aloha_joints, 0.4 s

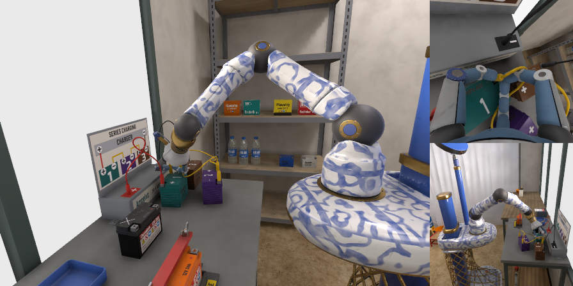R joints 45 51 53 109 74 -65 31, 601 -187 103, 39 -59 -71, -82 -58 3, 8, tips 0 -16 132, 9 6 130, -4 9 129. Torso joints 517. Base. Camera 392 566 393, 5 -97 -26, -100 -4 -4
[0.780, 0.890, 0.927, 1.899, 1.299, -1.136, 0.532, 0.06, 0.000, -0.016, 0.132, 0.009, 0.006, 0.130, -0.004, 0.009, 0.129, 0.517, 0.000, 0.000, 0.000]

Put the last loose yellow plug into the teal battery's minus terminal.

[0.787, 0.831, 0.961, 1.928, 1.358, -1.148, 0.516, 0.31, 0.000, -0.027, 0.132, 0.028, 0.015, 0.133, -0.027, 0.014, 0.133, 0.518, 0.000, 0.000, 0.000]
